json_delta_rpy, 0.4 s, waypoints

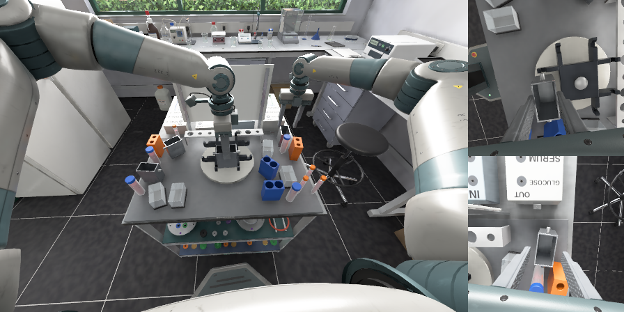R 715 -354 132, -1 0 -100, -23 -97 0, 63. L 529 -40 186, -1 -4 -100, 100 -9 0, 44. Base. Camera 135 -13 599, 66 -9 -75, -14 -99 0

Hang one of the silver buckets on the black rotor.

{"right": {"position": {"x": 0.0, "y": 0.0, "z": -6.0}, "rotation": {"roll": 0.0, "pitch": -0.2, "yaw": 0.0}}, "left": {"position": {"x": 0.5, "y": 0.5, "z": 1.2}, "rotation": {"roll": 0.1, "pitch": -0.1, "yaw": 0.4}, "grip": 0.26}, "base": {"forward": -0.1, "left": 0.4, "turn_left": 0.0}}
